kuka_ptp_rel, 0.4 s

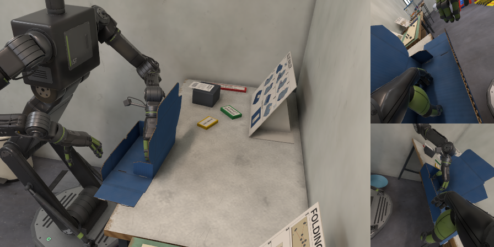R joints -50 48 26 139 76 -55 -41, 235 -257 866, 8 8 -99, 58 81 12, 78, tips 15 0 124, 21 93 125, 4 93 125, -13 94 122, -27 91 108. L joints 40 20 -67 99 47 -60 -5, 393 -51 797, 0 1 -100, -34 94 1, 66, tips 15 -8 125, 21 -92 125, 4 -87 124, -12 -91 122, -28 -92 108. Torso joints 444. Base. Camera 849 -1096 1614, -25 82 -52, 95 31 4

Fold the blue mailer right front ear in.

R: PTP_REL {A1 8.00, A2 -0.44, A3 -10.82, A4 -9.18, A5 0.21, A6 4.73, A7 -6.52}
R: GRIP(78.2)
L: GRIP(70.3)
